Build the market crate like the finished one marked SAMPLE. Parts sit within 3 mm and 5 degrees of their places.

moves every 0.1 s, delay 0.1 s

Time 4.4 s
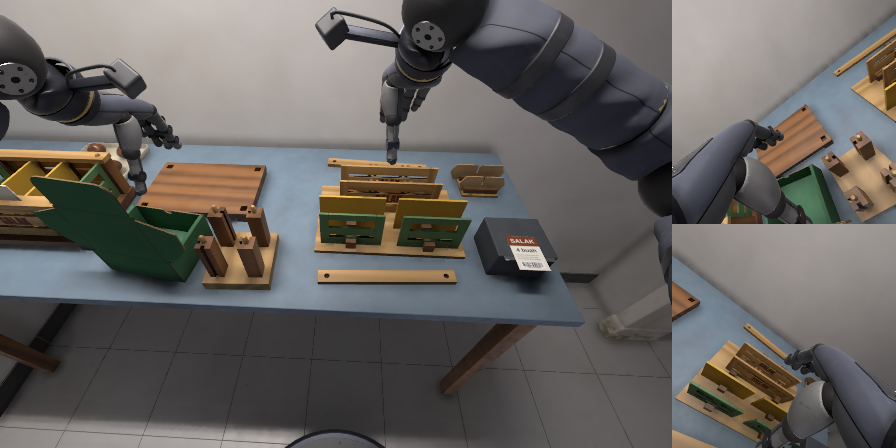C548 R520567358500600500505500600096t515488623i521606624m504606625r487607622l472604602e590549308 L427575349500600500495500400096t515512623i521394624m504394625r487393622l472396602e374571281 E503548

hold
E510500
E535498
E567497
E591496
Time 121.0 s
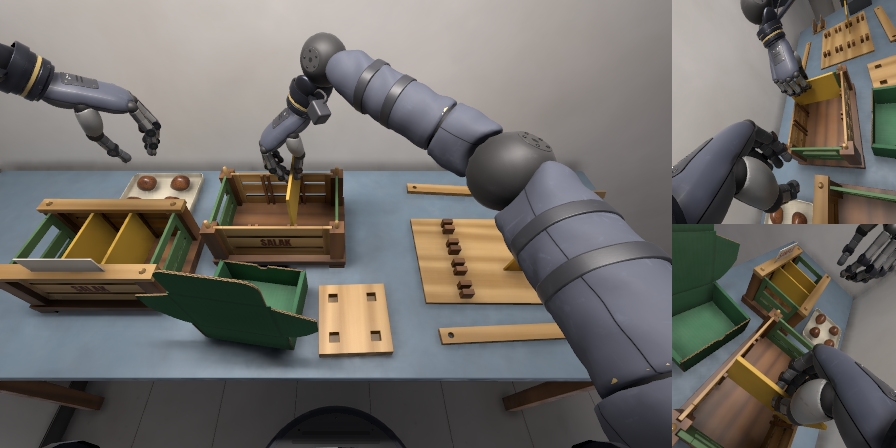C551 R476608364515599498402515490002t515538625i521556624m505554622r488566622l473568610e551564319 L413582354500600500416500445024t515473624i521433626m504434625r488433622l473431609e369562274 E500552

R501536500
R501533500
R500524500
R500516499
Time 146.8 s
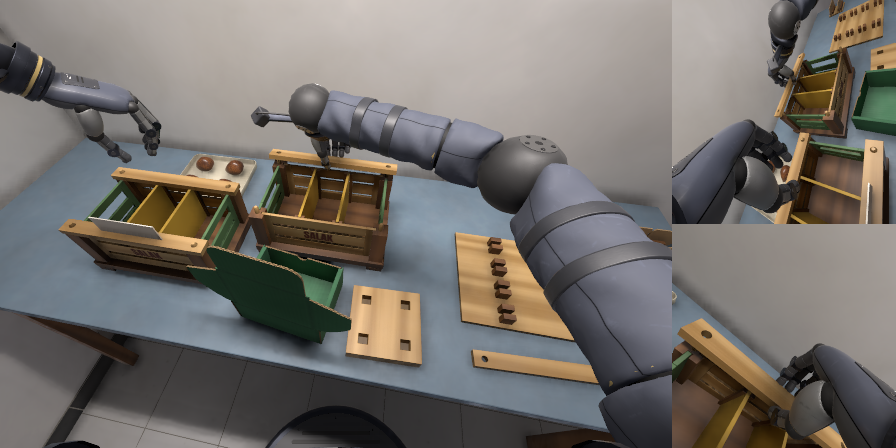C551 R494613389511599504514494599025t515525624i521566626m504566625r487561621l472561609e555564320 L413582355500600501416500445024t515473624i521433626m504434625r488433622l473431609e369562275 E500552

R501506498501500500500
R501505498504499500500
R500505498506499499500
R501505497507499499500
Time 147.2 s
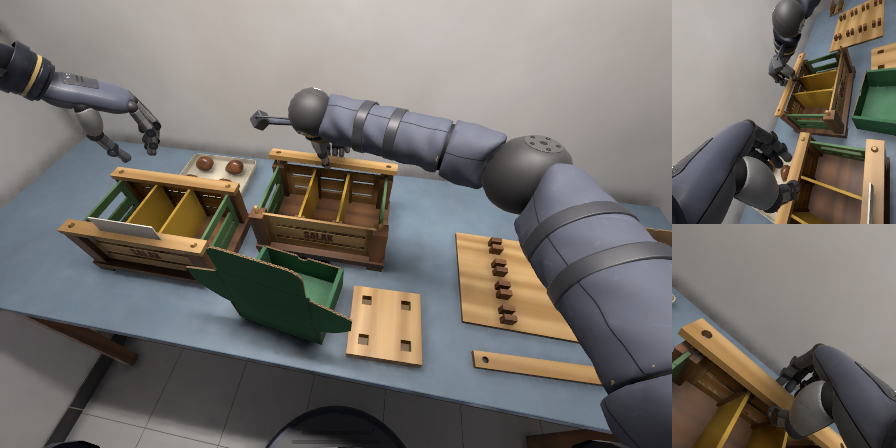C551 R494613388512599510513488598025t515525624i521566626m504565625r487561621l472561609e557564319 L413582355500600500416500445024t515473624i521433626m504434625r488433622l473431609e369562274 E500552

R500505497507499499500
R500505498506499499500
R500505498505499500500
R500505498503499500500
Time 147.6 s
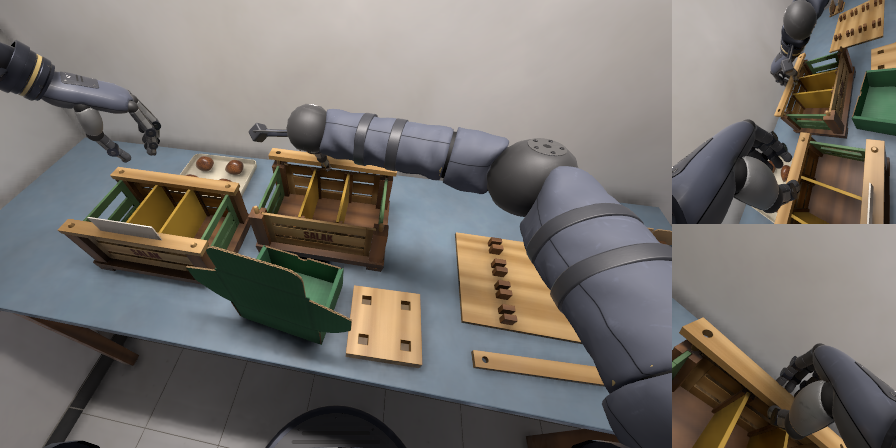C551 R494613387513597520512478597025t516525624i521566626m504565625r487561621l472561609e559565319 L413582355500600500416500445024t515473624i521433626m504434625r488433622l473431609e369562274 E500552

R500505499501499500500
hold
hold
R501500500499499500500
R501496500498498500500
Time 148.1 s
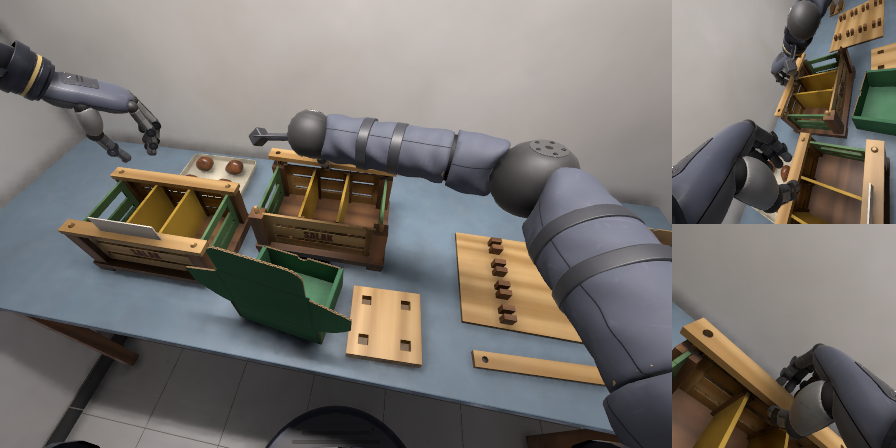C551 R494613387513597522511477597025t516525624i521566626m504565625r487560621l472561609e560565319 L413582355500600500416500445024t515473624i521433626m504434625r488433622l473431609e369562274 E500552

R500496501499498501500
hold
hold
hold
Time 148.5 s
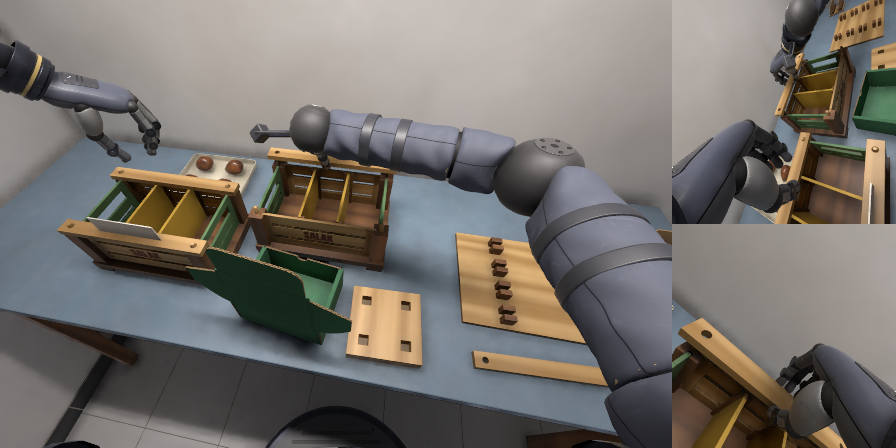C551 R494611387512597521509478597025t516525624i521566626m504565625r487560621l472561609e560565319 L413582355500600500416500445024t515473624i521433626m504434625r488433622l473431609e369562274 E500552

R500499500499501499500
hold
R500499500499501499500
R501501500
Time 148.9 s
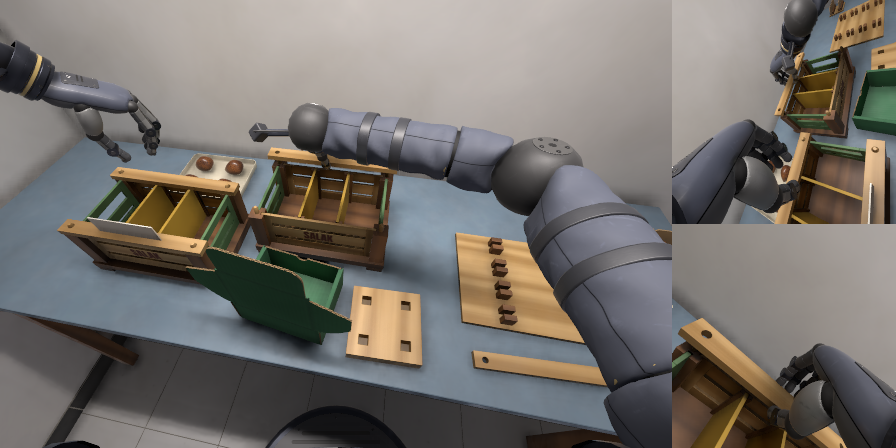C551 R494611387513597520510479597025t516525624i521566626m504565625r487560621l472561609e559564319 L413582355500600500416500445024t515473624i521433626m504434625r488433622l473431609e369562274 E500552

R500502500t500518495r501498499
R500503500
R500504500
R501506500
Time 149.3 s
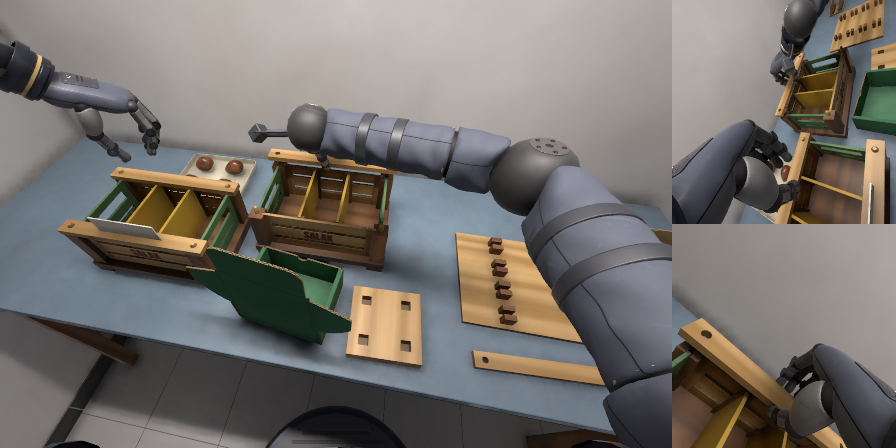C551 R494612387514597519510479597025t515525624i521566626m504565625r488560621l472561609e559565319 L413582355500600500416500445024t515473624i521433626m504434625r488433622l473431609e369562274 E500552

R500508499
R500508499e499501500
R500508500
R500507500
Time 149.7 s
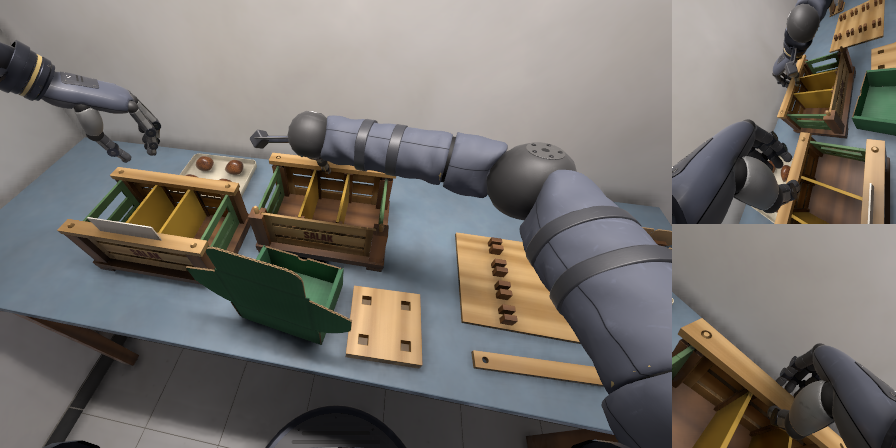C551 R494616387514597519510479597025t515525624i521566626m504565625r488560621l472561609e559566319 L413582355500600500416500445024t515473624i521433626m504434625r488433622l473431609e369562274 E500552

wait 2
R501501500t500514497i500491498m500496499r500499500
Rt500505499i500497499m500499499r500499500
Rt500499500i500501500m500501500r500501500l500501500
Rt500498500i500502500m500502500r500503500l500503500
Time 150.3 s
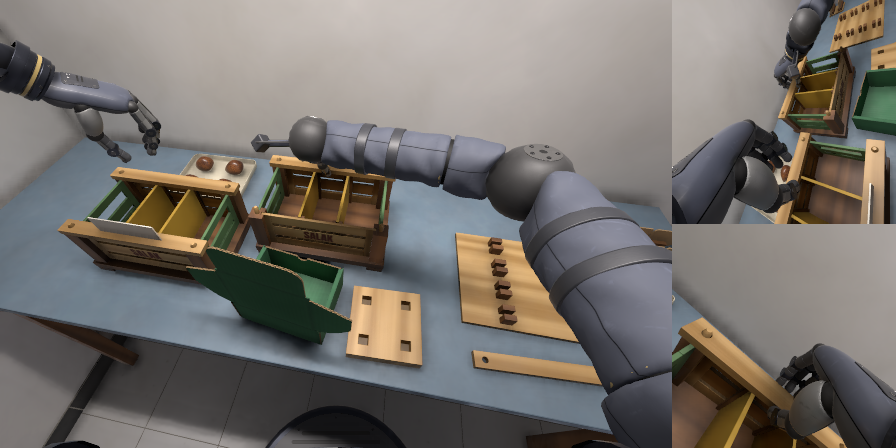C551 R494617387514597519510479597028t515524624i521567626m504566625r488560621l472561609e559567319 L413582355500600500416500445024t515473624i521433626m504434625r488433622l473431609e369562274 E500552

Rt500497500i500503500m500503500r500504500l500504500
R500501500t500496500i500504500m500504500r500505500l500505500
Rt500490500i500512499m500511500r500514500l499517500
Rt500494500i500510499
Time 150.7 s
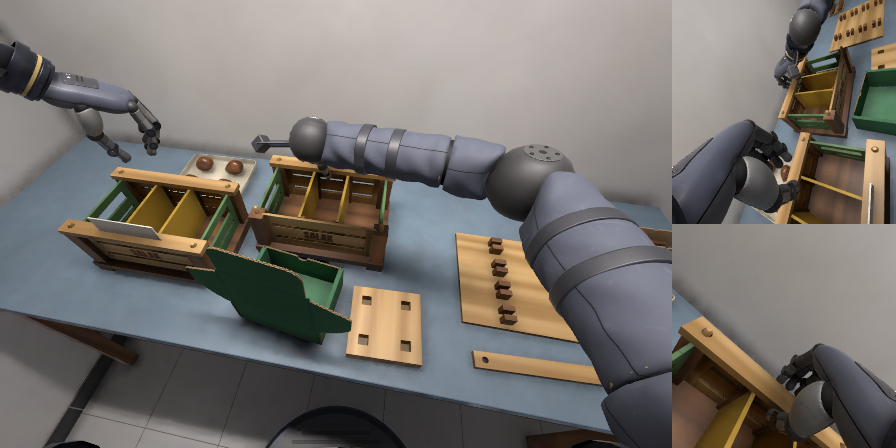C551 R494617387514597519510480597039t515518624i521573626m504572625r488568621l472570610e559567319 L413582355500600500416500445024t515473624i521433626m504434625r488433622l473431609e369562274 E500552

Ri500506499r500511500l501511499
Ri500501500
R500498500
R500489500
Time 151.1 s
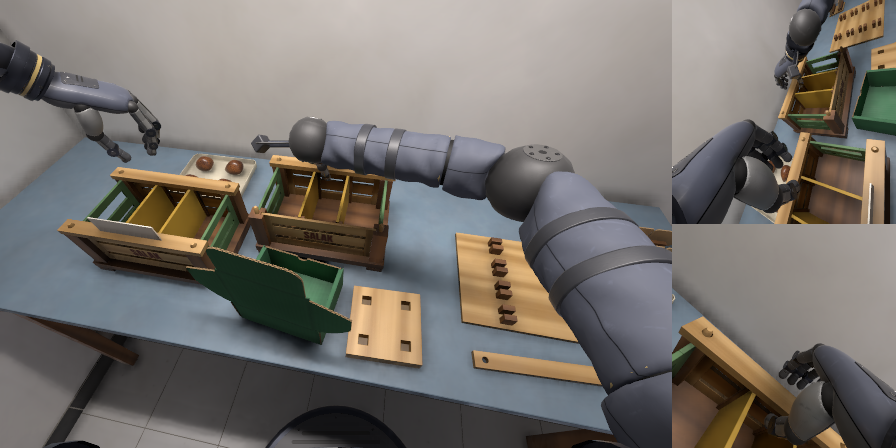C551 R494617387514597519510479597049t515515624i521579625m504579625r488579621l472581609e559567319 L413582355500600500416500445024t515473624i521433626m504434625r488433622l473431609e369562274 E500552

R501479500
R505469498
R511464495499500500500e515479501
R527465489498500501500
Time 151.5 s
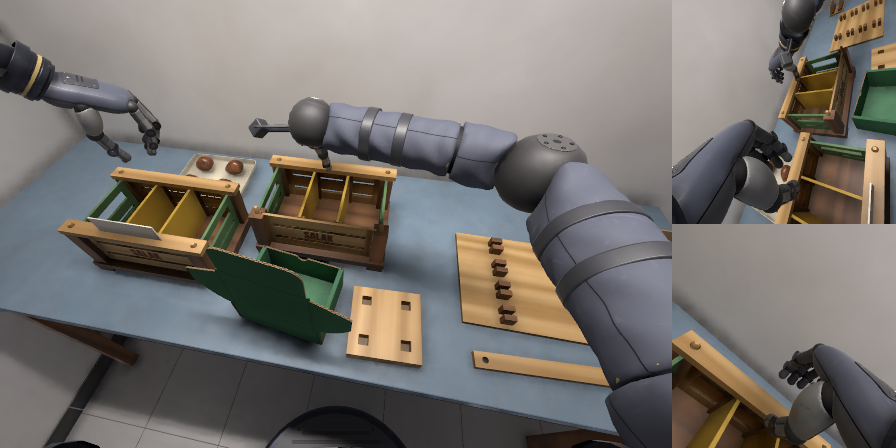C551 R497605386514597519510480597049t515515624i521579626m504579625r488579621l472581609e562561319 L413582355500600500416500445024t515473624i521433626m504434625r488433622l473431609e369562274 E500552

R543472482497500502500
R553482478496500503500
R556489477495501503500e558496482
R557495476495501503500e558496477
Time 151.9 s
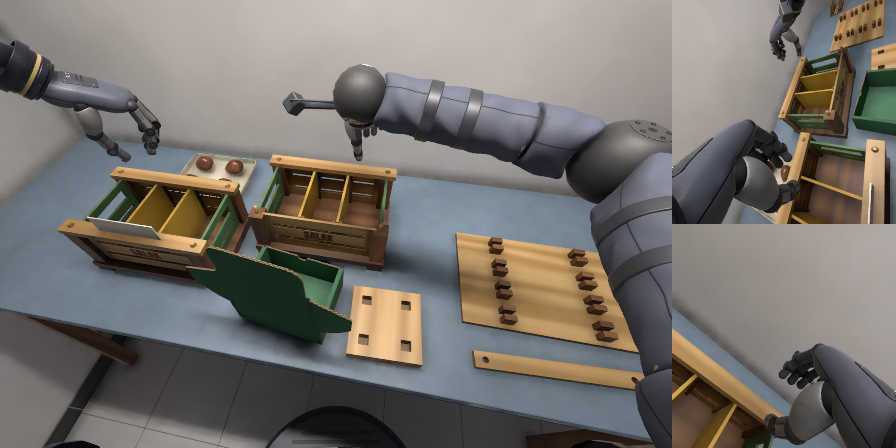C551 R517596377510599514511485598049t515515624i521579626m504579625r488579621l472581609e584557314 L413582355500600500416500445024t515473624i521433626m504434625r488433622l473431609e369562274 E500552

R557499476495500503500e556500472
R557503476495500503500e553501468
R557503476495500503500
R557505476495500503500
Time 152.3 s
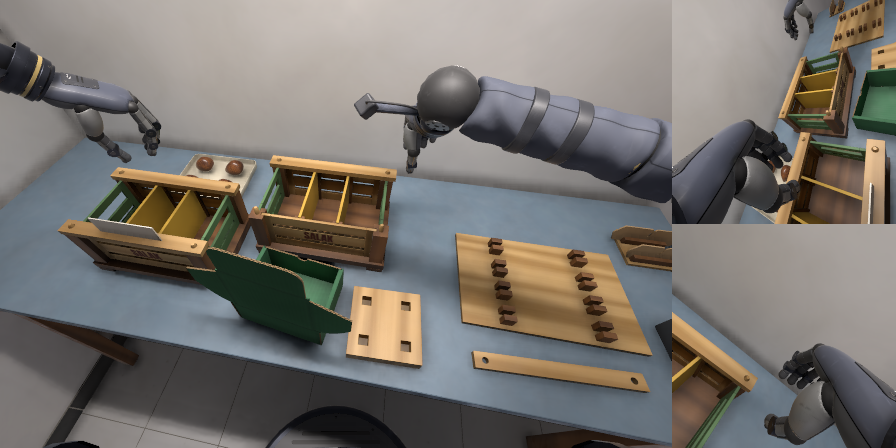C551 R542596367505600508512492599049t515515624i521579626m504579625r488579621l472581609e608556301 L413582355500600500416500445024t515473624i521433626m504434625r488433622l473431609e369562274 E500552

R555505477495500503500
R550506478496501502500
R543505481496501502500
R531503487
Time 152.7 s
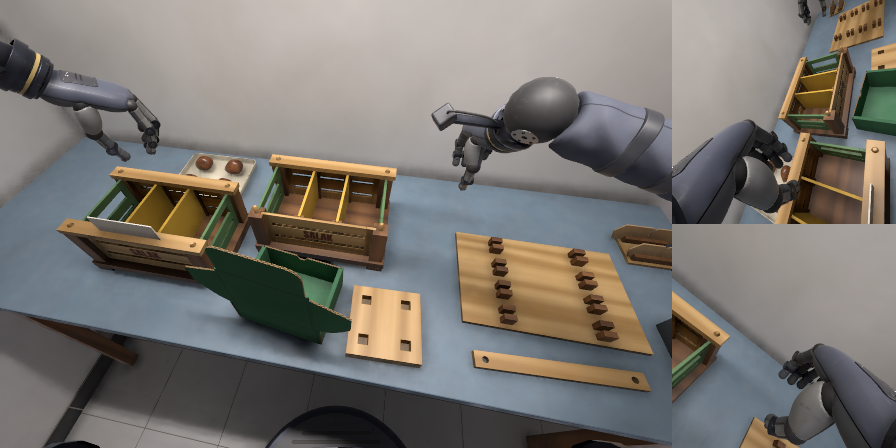C551 R563598357501600502513498599049t515515624i521579626m504579625r488579621l472581609e624557283 L413581355500600500416500445024t515473624i521433626m504434625r488433622l473431609e369562274 E500552

R520503492498500501500
R509502496
hold
hold
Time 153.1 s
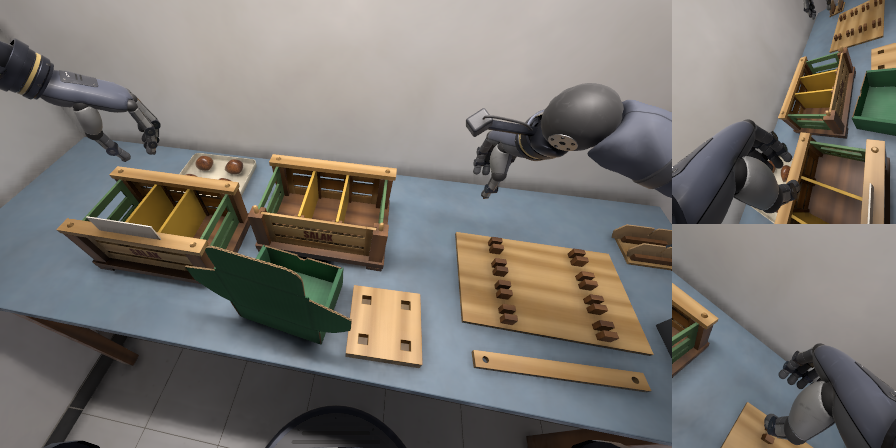C551 R569599355500600500513500599049t515515624i521579626m504579625r488579621l472581609e627557278 L413581355500600500416500445024t515473624i521433626m504434625r488433622l473431609e369562274 E500552

B499500500
B492500500
R501500500 B478500500
B463500500
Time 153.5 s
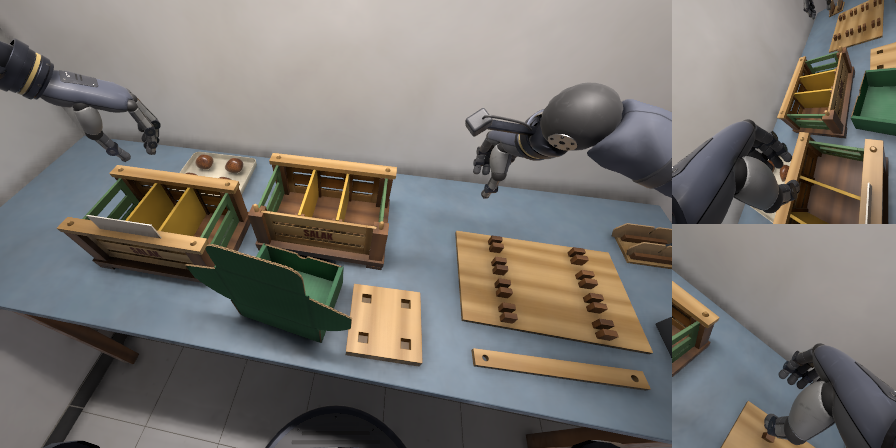C551 R569599354500600499513501599049t515515624i521579626m504579625r488579621l472581609e627557276 L413582354500600500416500445024t515473624i521433626m504434625r488433622l473431609e369561272 E500552

B451500500
R500496494 B444500501
B443500501
B447500501
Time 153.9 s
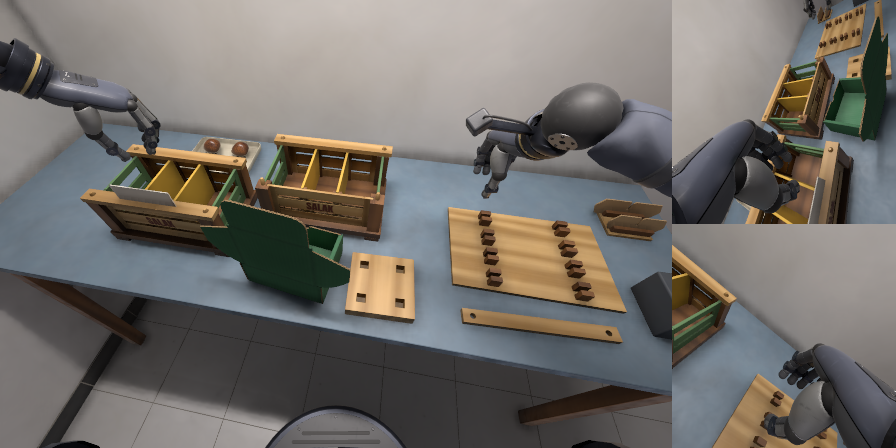C551 R569599355500600500513500599049t515515624i521579626m504579625r488579621l472581609e627557279 L413581355500600501416500445024t515473624i521433626m504434625r488433622l473431609e369562275 E500552

B456500500
B468500500
B483500500
hold
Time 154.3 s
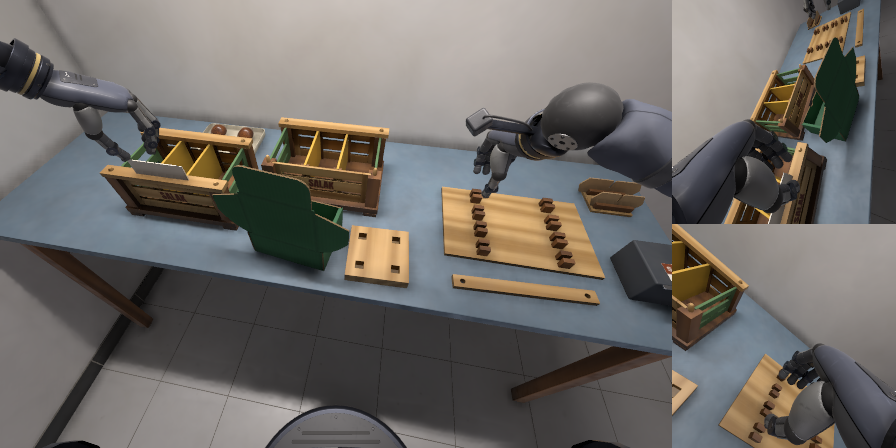C551 R569598355500600500513500599049t515515624i521579626m504579625r488579621l472581609e627557279 L413581355500600501416500445024t515473624i521433626m504434625r488433622l473431609e369562276 E500552

hold
hold
hold
hold
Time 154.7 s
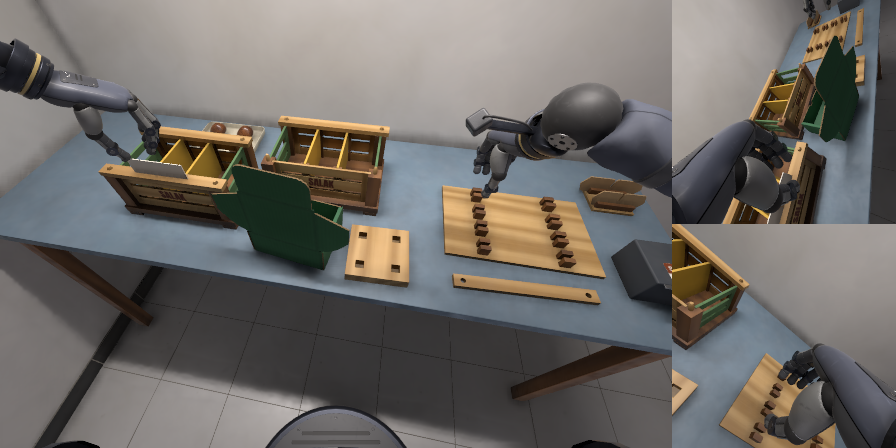C551 R569599355500600500513500599049t515515624i521579626m504579625r488579621l472581609e627557277 L413582354500600500416500445024t515473624i521433626m504434625r488433622l473431609e369561274 E500552

hold
hold
R501502500
R506505494
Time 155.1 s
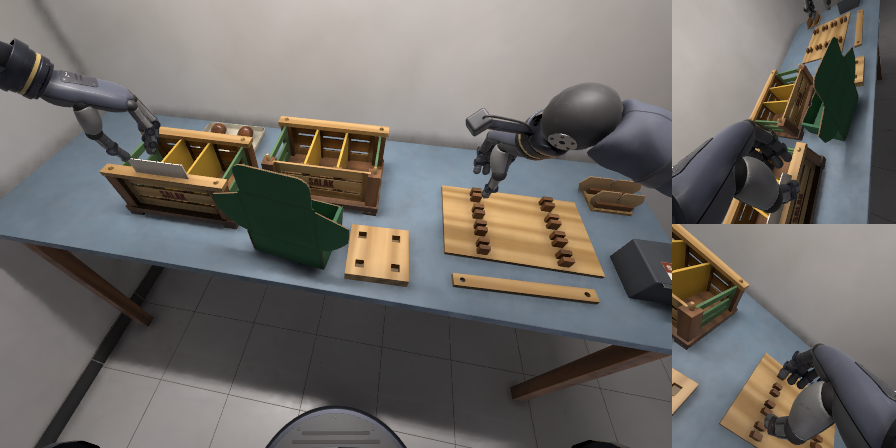C551 R569599355500600500513500599049t515515624i521579626m504579625r488579621l472581609e627557277 L413582354500600500416500445024t515473624i521433626m504434625r488433622l473431609e369561274 E500552

R513510486
R521518478
R528525473
R533531469
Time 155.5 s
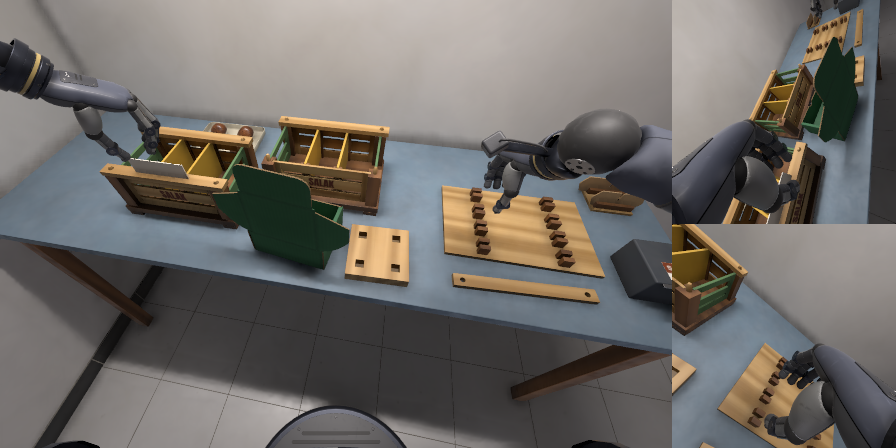C551 R577606347500600500513500599049t515515624i521579626m504579625r488579621l472581609e633558266 L413581355500600500416500445024t515473624i521433626m504434625r488433622l473431609e369562274 E500552

R534535467500499500500
R533539467
R531542469
R527545473
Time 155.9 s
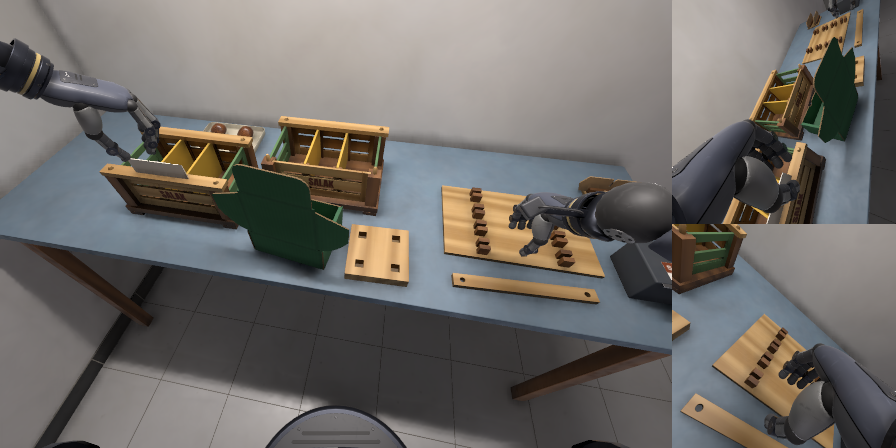C551 R592623333500600500512500599049t515515624i521579626m504579625r488579621l472581609e637556246 L413581355500600500416500445024t515473624i521433626m504434625r488433622l473431609e369562274 E500552

R523548477
R516547484
R509543492
R503532497
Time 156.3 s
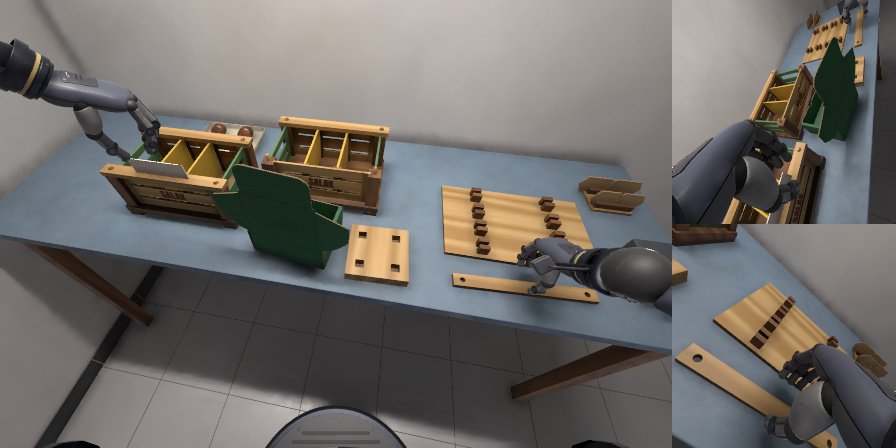C551 R599643325500600500512500599049t515515624i521579626m504579625r488579621l472581609e637557243 L413581355500600500416500445024t515473624i521433626m504434625r488433622l473431609e369562274 E500552

R501521499
R500510500500500500500
hold
hold
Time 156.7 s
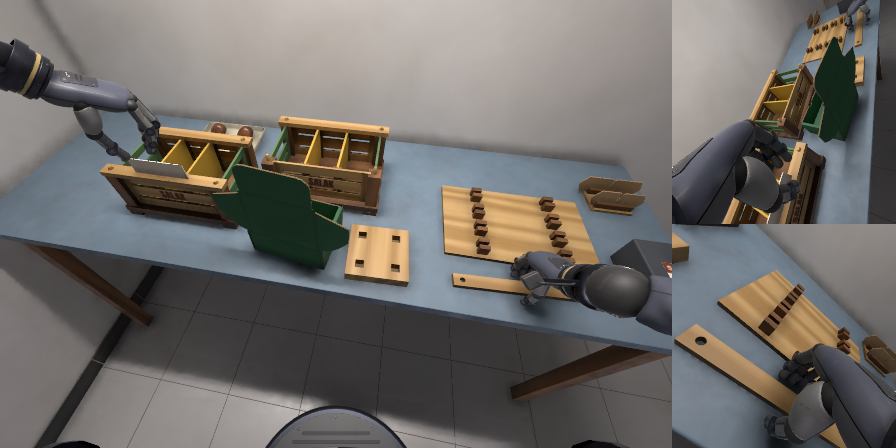C551 R599649325500600500512500599049t515515624i521579626m504579625r488579621l472581609e637558245 L413581355500600500416500445024t515473624i521433626m504434625r488433622l473431609e369562274 E500552

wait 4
R500499500
hold
hold
hold
Rt500506500i500495500m500495500r500495500l500494500
hold
Ri500495500m500495500l500494500
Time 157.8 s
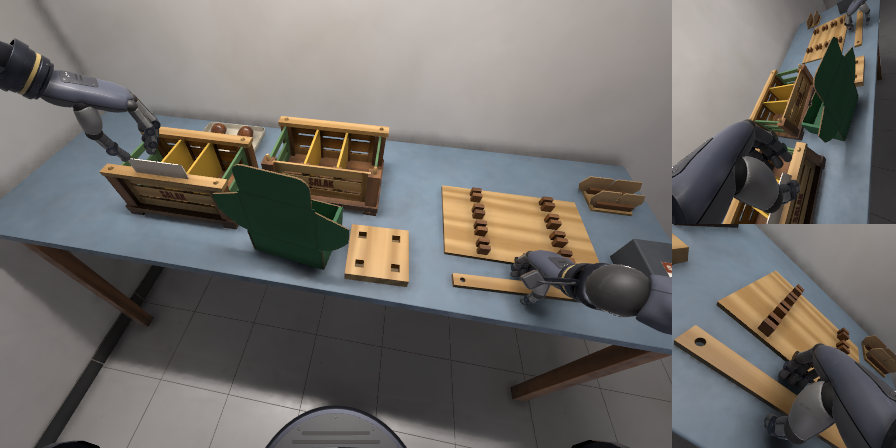C551 R599649325500600500512500599043t515518624i521576626m504576625r488576621l472578609e637558245 L413581355500600500416500445024t515473624i521433626m504434625r488433622l473431609e369561274 E500552

Rt500504500i500494500m500495500r500496500l500494500
Rt500504500i500494500m500495500r500496500l500494500
Ri500494500m500495500r500496500l500495500
Rt500504500i500494500m500495500r500496500l500495500
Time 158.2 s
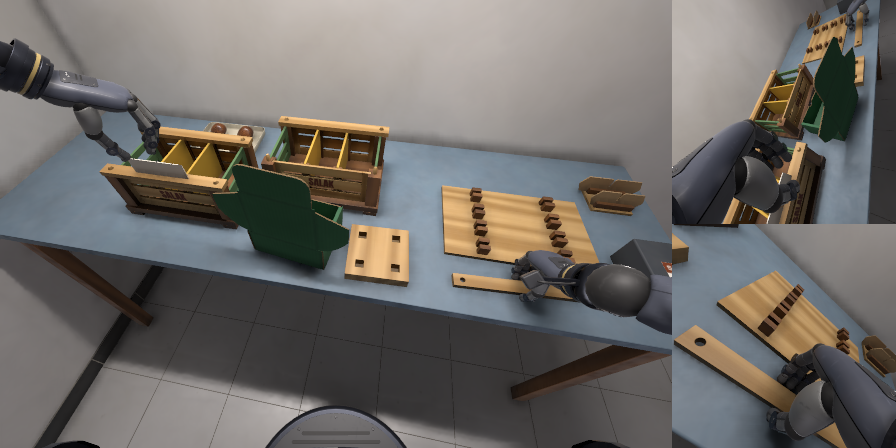C551 R599649325500600500512500599031t515523624i521569626m504570625r488571621l472570609e637558245 L413581355500600500416500445024t515473624i521433626m504434625r488433622l473431609e369561274 E500552

Rt499504500i500494500m500495500r500496500l500495500
Rt499500500i500499500m500495500r500496500l500495500
Rt500504499i500497499m500499499r500492500l500496500
Rt501512497i500494498m501499499
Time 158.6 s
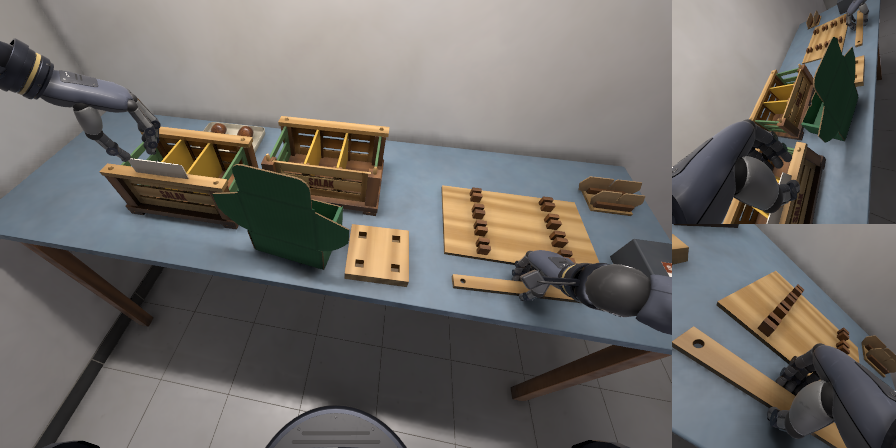C551 R599649325500600500512500599028t515523625i521566626m503565626r488566621l472564609e637558245 L413581355500600500416500445024t515473624i521433626m504434625r488433622l473431609e369562274 E500552

Rt502519495i500491497m501498498
R500495500t502520495m500496499r500498499
R500486500i499490497r500497499l500499500
R500474501t500518495
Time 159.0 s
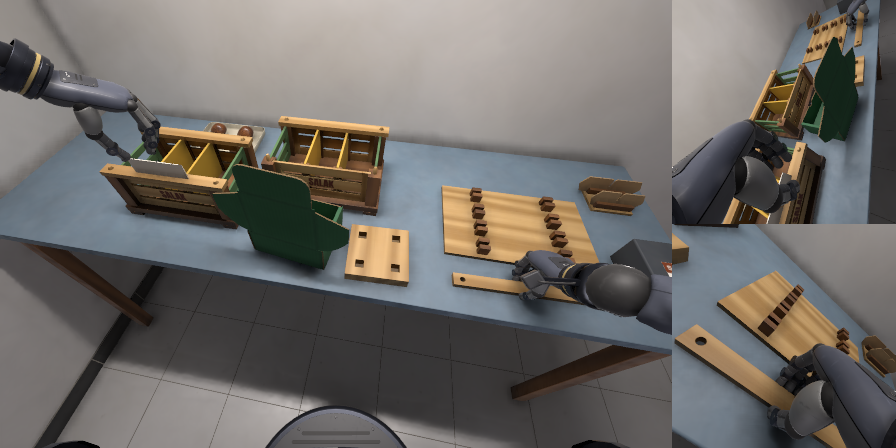C551 R599647325500600500512500599025t516525624i521566625m504566625r488564622l472562609e637557244 L413581355500600500416500445024t515473624i521433626m504434625r488433622l473431609e369562274 E500552

R498463501
R490457506
R477456513
R465460521
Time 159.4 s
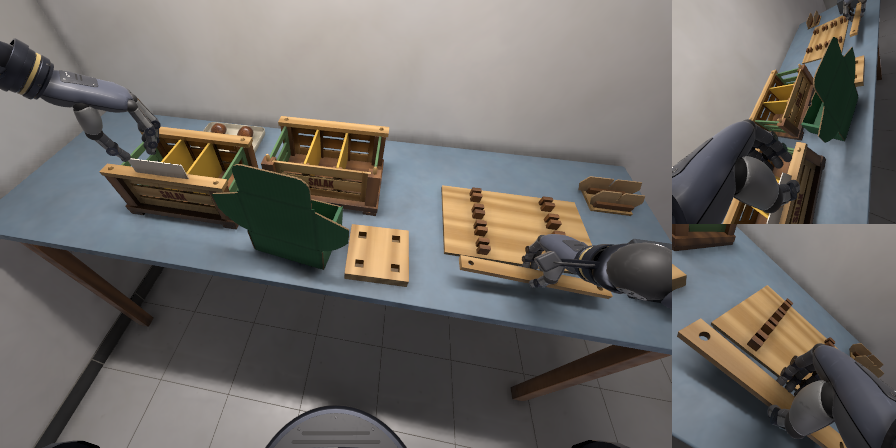C551 R596631327500600500512500599025t516526624i520566626m504566626r488562621l472561609e638555242 L413581355500600500416500445024t515473624i521433626m504434625r488433622l473431609e369562274 E500552

R456467526e495512542
R451474528500501500500e490513553
R450478529e484511559
R449482530500501500500t500517496m501495498
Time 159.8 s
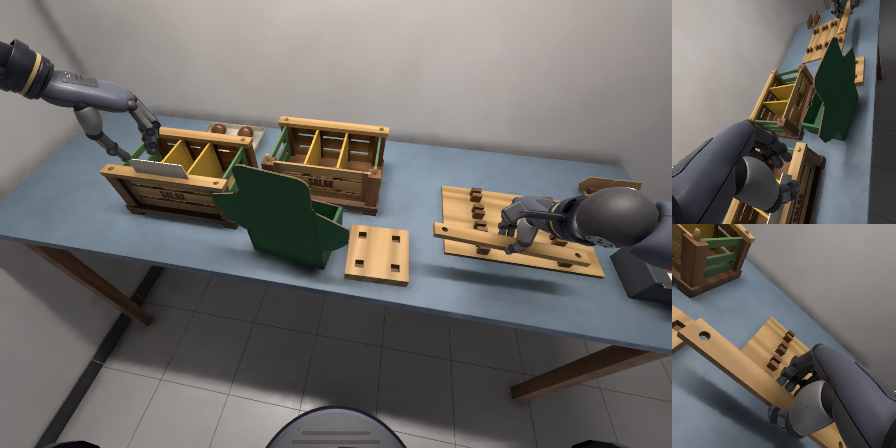C551 R577617338500600500513500599025t516526624i520566626m504566626r488562621l472561609e633560263 L413582355500600500416500445024t515473624i521433626m504434625r488433622l473431609e369562274 E500552

R448484530
R447486530
R448487530
R448488530500501500500
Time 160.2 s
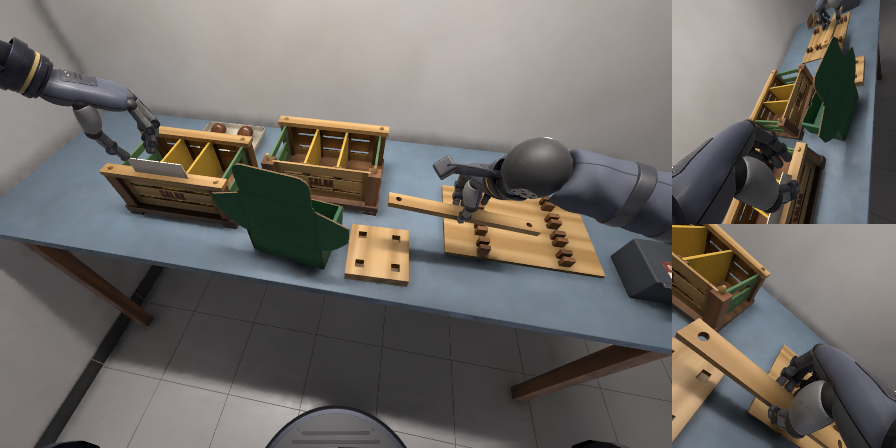C551 R554611351500600500513500599025t515526624i520566626m504566626r488562621l472561609e619563288 L413581355500600500416500445024t515473624i521433626m504434625r488433622l473431609e369561274 E500552

R447490530e456499546
R446490530e452496542
R447490530e450495537
R447491530501501500500
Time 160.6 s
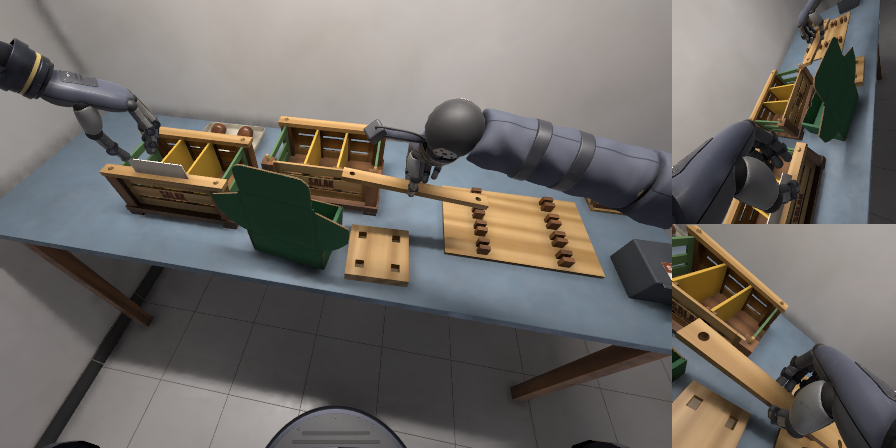C551 R531606364500600499514501599025t515526624i520566626m504566626r488562621l472561609e598563307 L413582355500600500416500445024t515473624i521433626m504434625r488433622l473431609e369562274 E500552

R447491530
R447491531
R447491531
R450491529e443492513
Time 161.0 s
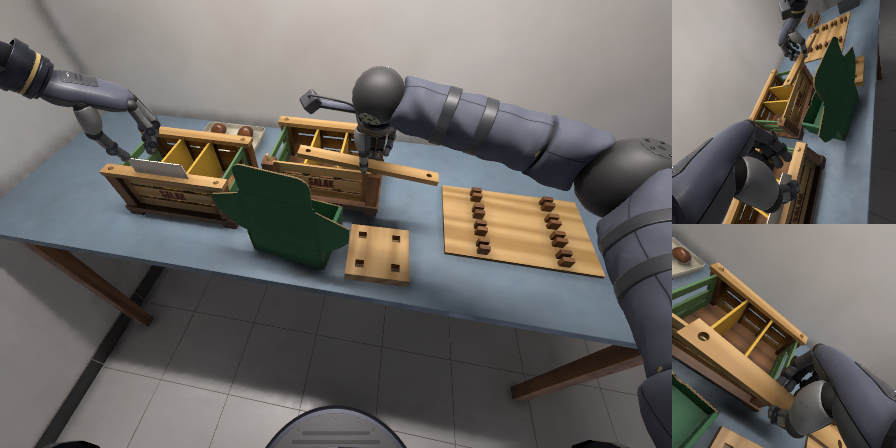C551 R508603378501600499515501599025t515526624i520566626m504566626r488562621l472561609e573561318 L413581355500600500416500445024t515473624i521433626m504434625r488433622l473431609e369561274 E500552

R455492526501501501500e447490508
R465494520e456492504
R476496514
R487496509501500500500
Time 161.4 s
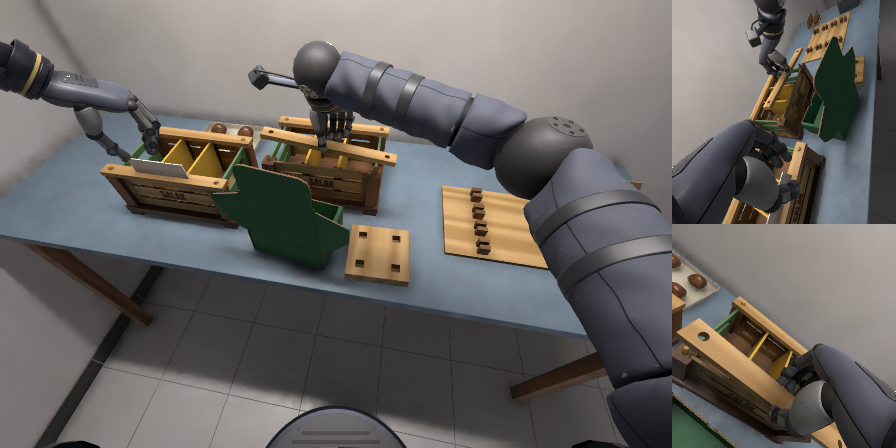C551 R490600388500600499516501599025t515526624i520566626m504566626r488562621l472561609e553558320 L413582355500600500416500445024t515473624i521433626m504434625r488433622l473431609e370562274 E500552

hold
hold
hold
hold
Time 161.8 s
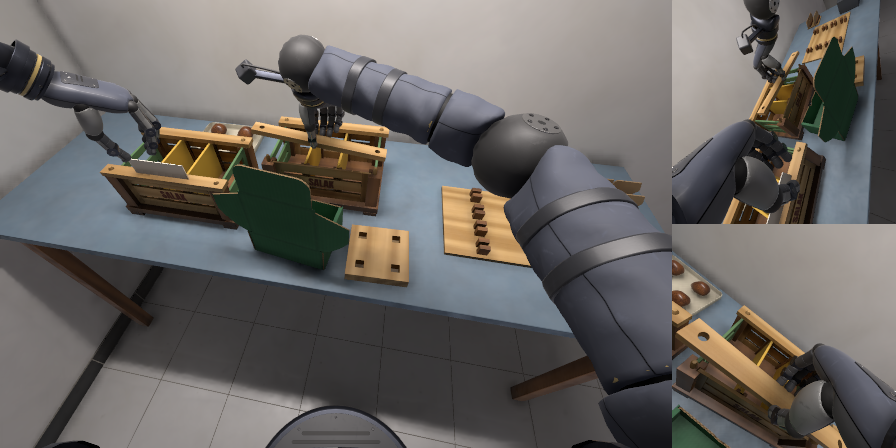C551 R488599389500600500516500599025t515526624i520566626m504566626r488562621l472561609e551557320 L413582355500600500416500445024t515473624i521433626m504434625r488433622l473431609e369562274 E500552

R500500500
R500501500
R500507500500500498500
R500514500500499496500
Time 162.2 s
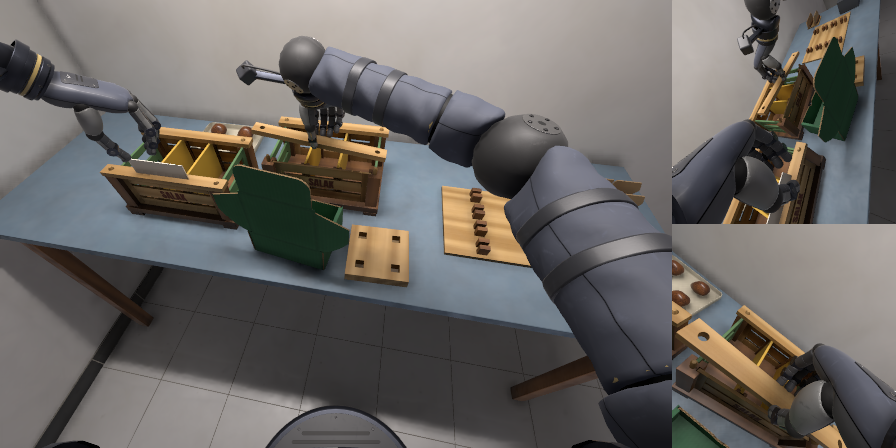C551 R488601390501600500516500599025t515526624i520566626m504566626r488562621l472561609e551558320 L413582355500600500416500445024t515473624i521433626m504434625r488433622l473431609e369562274 E500552

R499518500500499495500
R498519500500499495500
R498517499500499495500
R500514500500499496500
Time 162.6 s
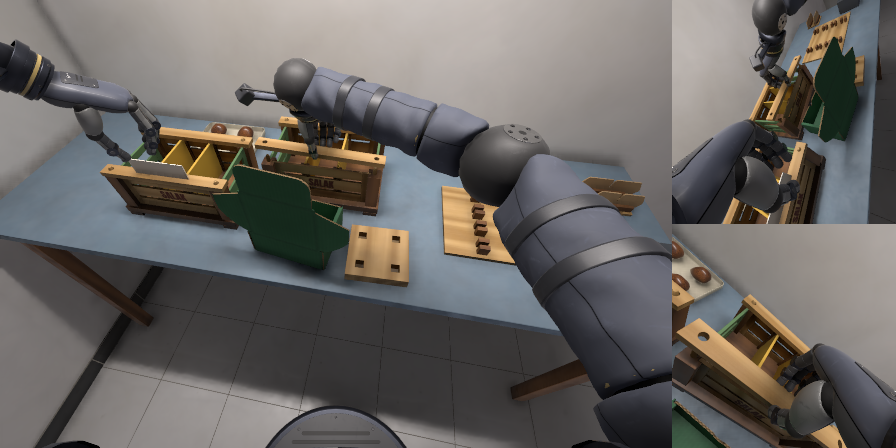C551 R488609389509600499515499599025t515526624i520566626m504566626r488562621l472561609e547561319 L413582355500600500416500445024t515473624i521433626m504434625r488433622l473431609e369562274 E500552

R500508500
R500504500t501517495i500489497m500494497
R500502499
R500503499
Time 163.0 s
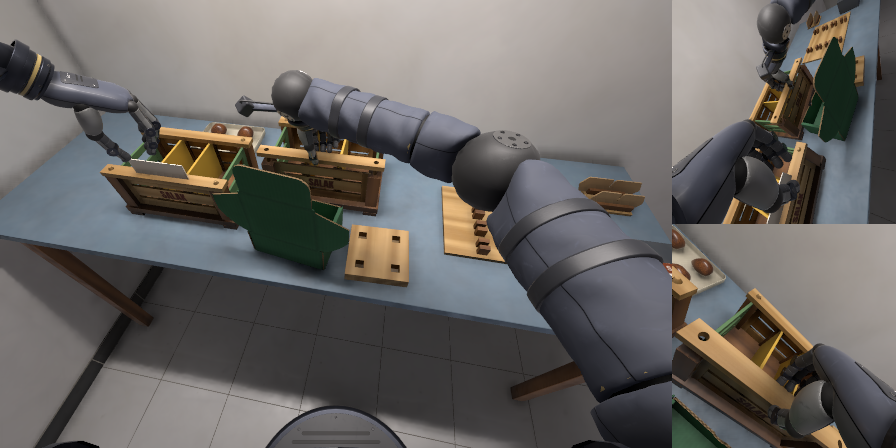C551 R487611389510599500514499599025t515526624i521566626m504566625r488562621l472561609e546562319 L413582355500600500416500445024t515473624i521433626m504434625r488433622l473431609e369562274 E500552

R500505500
R500506500
R501507500
R501507500
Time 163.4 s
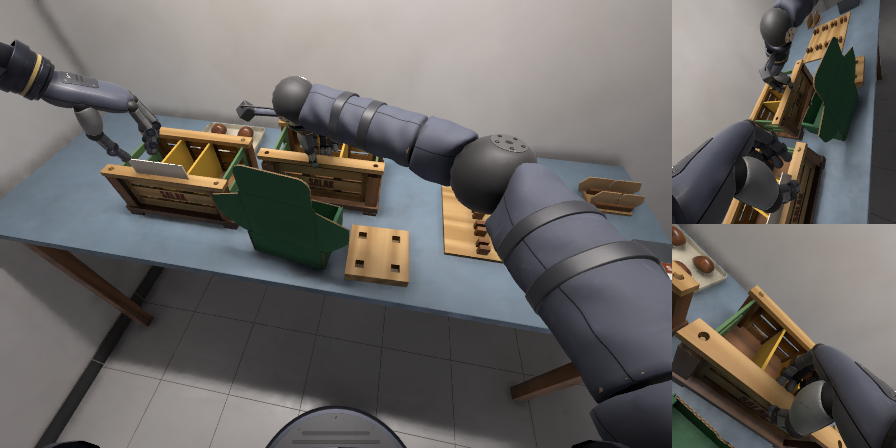C551 R487614389510599499514499599025t515526624i521566626m504566625r488562621l472561609e546564319 L413582355500600500416500445024t515473624i521433626m504434625r488433622l473431609e369562274 E500552

R501507500
R500507500
hold
R500502499
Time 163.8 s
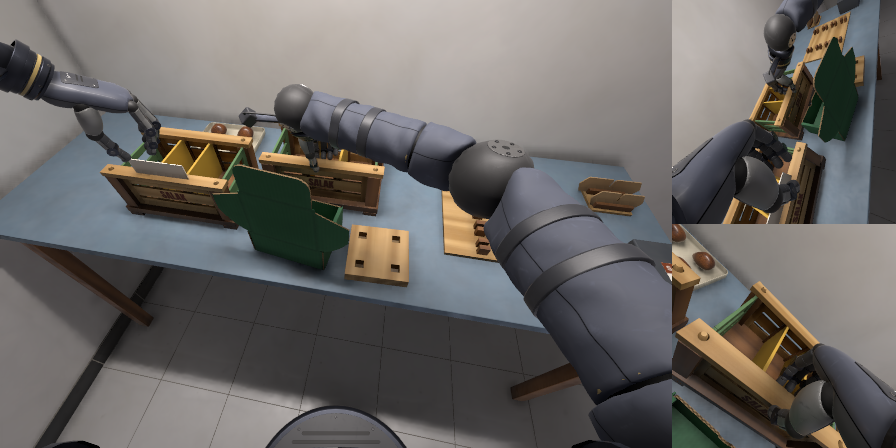C551 R488616390510599500514499599025t515526624i521565625m504565625r488561621l472561609e546565319 L413582355500600500416500445024t515473624i521433626m504434625r488433622l473431609e369562274 E500552

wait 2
Rt500509498i500495499m500497499
Rt500501500i500500501m500500501r500500501
Rt500499500i500502500m500502500r500502500l500502500
Rt500497500i500502500m500503500r500503500l500503500
Rt500496499i500503499m500504499r500505500l500505500
Rt500493500i500508500m500507500r500511501l500511500
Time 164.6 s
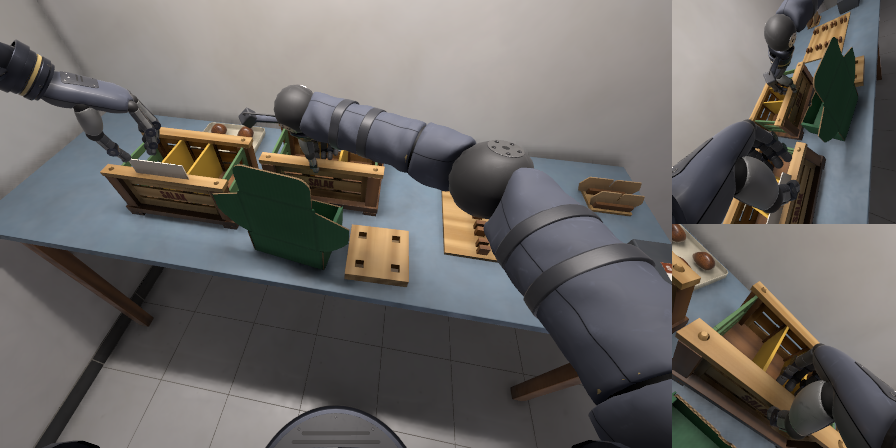C551 R488617390511599500514499599030t515523624i521568626m504568625r488563621l472564609e546565319 L413582355500600500416500445024t515473624i521433626m504434625r488433622l473431609e369562274 E500552

Ri500508500m500507500r500511501l500513500
Rt500497500r500510500l500511500
Rr500505500
Rm500501500
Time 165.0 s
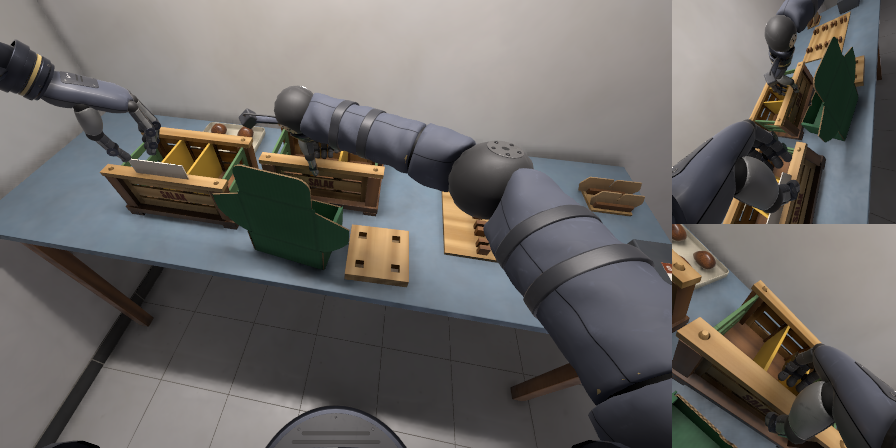C551 R488617389510599500514499599044t515517624i521576626m504576625r488576621l472578609e546565319 L413582355500600500416500445024t515473624i521433626m504434625r488433622l473431609e369562274 E500552

R500494500
R500485501e500488502
R503475499
R509468496
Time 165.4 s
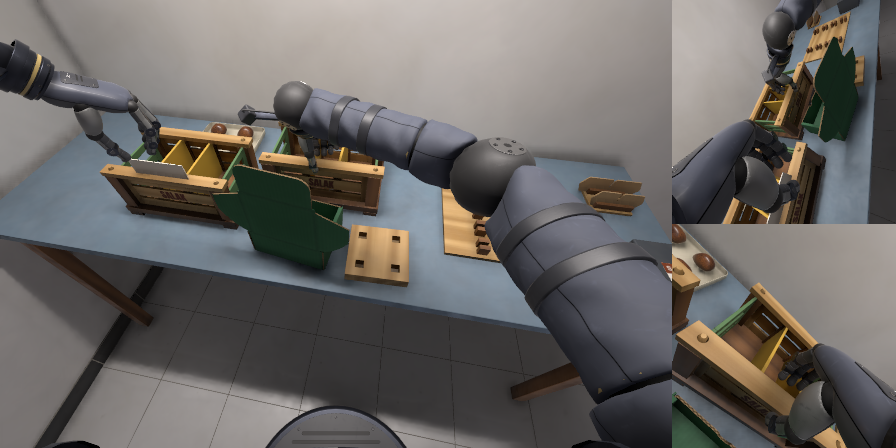C551 R488612390510599500514499599044t515517624i521576626m504576625r488577622l472579609e547561319 L413582355500600500416500445024t515473624i521433626m504434625r488433622l473431609e369562274 E500552

R521466490500500502500
R535469483500500503500
R547473479500500504500
R551478476500500504500e563493491
